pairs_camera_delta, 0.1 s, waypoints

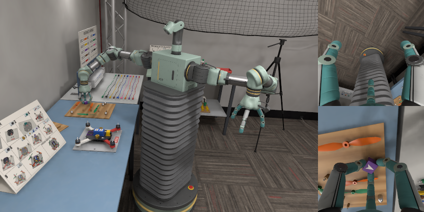R -603 -36 1901, -6 91 40, 63 -28 72, 30, tips 0 -21 146, 21 12 146, -21 12 146. L 417 85 1116, -6 91 41, -52 32 -79, 142, tips 0 82 147, 71 -41 147, -71 -41 147. Base. Camera 810, 6 -91 -41

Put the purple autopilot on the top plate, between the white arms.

R: position x=+12 y=-14 z=-39 grip=-14 thumb thumb_x=+0 thumb_y=+14 thumb_z=-7 index index_x=-21 index_y=-12 index_z=-11 middle middle_x=+21 middle_y=-12 middle_z=-11 | L: position x=+0 y=+0 z=+0 rotation rx=-0.1 ry=+0.3 rz=+0.2 | base forward=+0 left=+0 turn_left=+0.0
